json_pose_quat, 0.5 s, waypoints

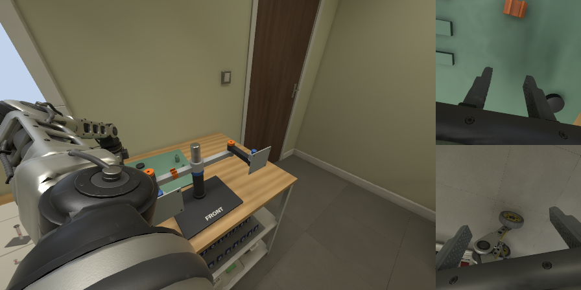R 101 -499 788, 0 0 -100, -87 -50 0, 110. L 31 742 851, -1 0 -100, 12 99 0, 45. Base. Head 55 30. Camera 93 74 1296, 50 71 -50, 82 -57 0
{"right": {"position": [0.101, -0.499, 0.788], "rotation": [0.002, 0.866, -0.500, -0.001], "gripper": 0.110}, "left": {"position": [0.031, 0.742, 0.851], "rotation": [0.003, -0.062, -0.998, 0.001], "gripper": 0.045}, "base": [0.000, 0.000, 0.000], "head": [0.960, 0.522]}

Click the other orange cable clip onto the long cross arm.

{"right": {"rotation": [0.001, 0.866, -0.500, 0.000]}, "left": {"position": [0.030, 0.742, 0.852], "rotation": [0.002, -0.062, -0.998, 0.000]}, "base": [-0.082, 0.000, -0.007]}
